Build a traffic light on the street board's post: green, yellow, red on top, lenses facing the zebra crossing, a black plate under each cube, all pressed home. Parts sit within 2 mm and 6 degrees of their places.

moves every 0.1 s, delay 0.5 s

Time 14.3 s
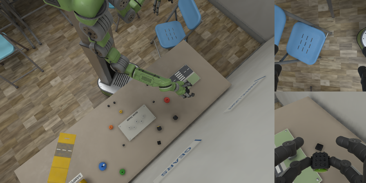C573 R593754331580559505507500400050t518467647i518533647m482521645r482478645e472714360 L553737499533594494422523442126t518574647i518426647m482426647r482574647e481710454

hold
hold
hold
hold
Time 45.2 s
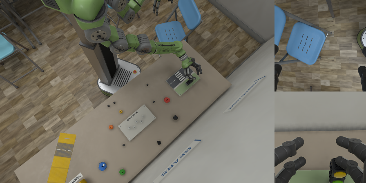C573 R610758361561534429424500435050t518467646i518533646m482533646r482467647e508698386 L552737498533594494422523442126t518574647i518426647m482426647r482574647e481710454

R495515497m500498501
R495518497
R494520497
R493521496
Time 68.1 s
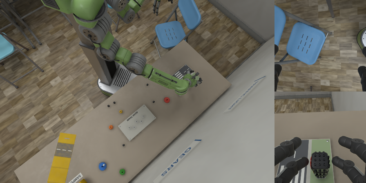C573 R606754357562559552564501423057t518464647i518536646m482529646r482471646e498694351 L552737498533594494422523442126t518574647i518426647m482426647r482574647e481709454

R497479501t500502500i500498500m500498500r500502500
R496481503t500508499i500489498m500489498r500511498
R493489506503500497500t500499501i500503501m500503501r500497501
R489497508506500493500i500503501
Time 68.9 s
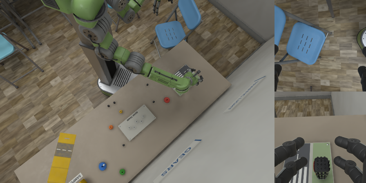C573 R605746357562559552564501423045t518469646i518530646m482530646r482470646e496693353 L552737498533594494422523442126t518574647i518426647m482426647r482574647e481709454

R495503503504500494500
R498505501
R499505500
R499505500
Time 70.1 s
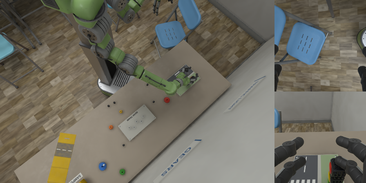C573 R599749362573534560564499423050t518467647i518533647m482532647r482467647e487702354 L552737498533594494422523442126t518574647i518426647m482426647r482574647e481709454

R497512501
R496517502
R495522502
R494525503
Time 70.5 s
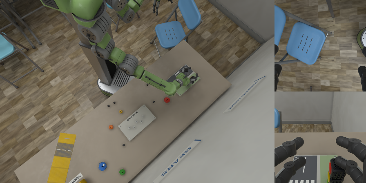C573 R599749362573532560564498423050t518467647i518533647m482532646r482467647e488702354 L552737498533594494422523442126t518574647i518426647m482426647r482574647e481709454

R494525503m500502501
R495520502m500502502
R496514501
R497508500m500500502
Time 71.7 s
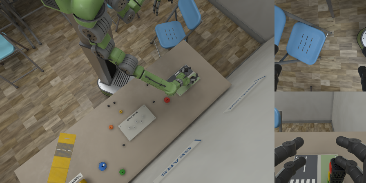C573 R599749362572534560564499423050t518467647i518533647m482534647r482467647e487702354 L552737498533594494422523442126t518574647i518426647m482426647r482574647e481709454

R498507500
hold
R498504501
R498497501m500502501
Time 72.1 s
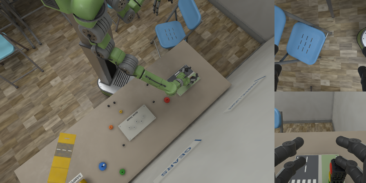C573 R599749362572534561564500423050t518467647i518533647m482533647r482467647e487702354 L552737498533594494422523442126t518574647i518426647m482426647r482574647e481709454

R499489499
R500481496
R499478493m500499500
R498478488
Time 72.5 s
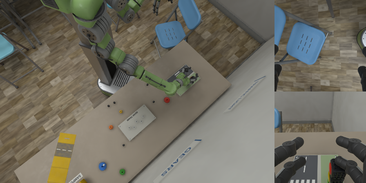C573 R599749362572533560564499423050t518467647i518533647m482532646r482467647e488702354 L552737498533594494422523442126t518574647i518426647m482426647r482574647e481709454

R498481483
R498485482
R497490485
R498494492
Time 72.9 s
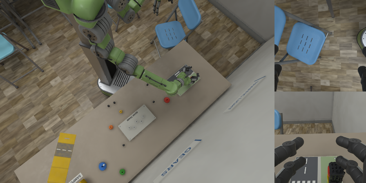C573 R599744361572534560564500423050t518467647i518533647m482534647r482467647e486701354 L552737498533594494422523442126t518574647i518426647m482426647r482574647e481709454

hold
hold
hold
hold
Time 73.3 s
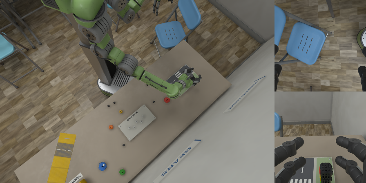C573 R598737354572534561564500423050t518467647i518533647m482533647r482467647e486699352 L552737498533594494422523442126t518574647i518426647m482426647r482574647e481709454

hold
hold
hold
hold
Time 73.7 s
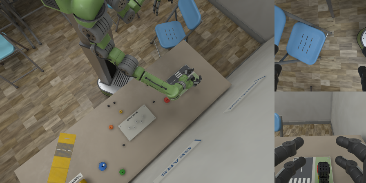C573 R598736353572534561564500423050t518467647i518533647m482533647r482467647e487698351 L552737498533594494422523442126t518574647i518426647m482426647r482574647e481709454

hold
hold
hold
hold
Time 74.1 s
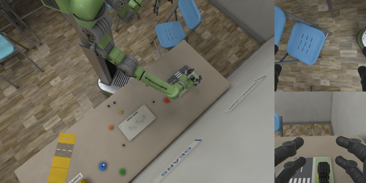C573 R598736353572534561564500423050t518467647i518533647m482533647r482467647e487698351 L552737498533594494422523442126t518574647i518426647m482426647r482574647e481709454

hold
hold
hold
hold
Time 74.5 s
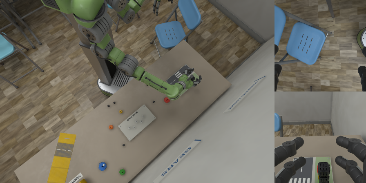C573 R598736353572534561564500423050t518467647i518533647m482533647r482467647e487698351 L552737498533594494422523442126t518574647i518426647m482426647r482574647e481709454

done
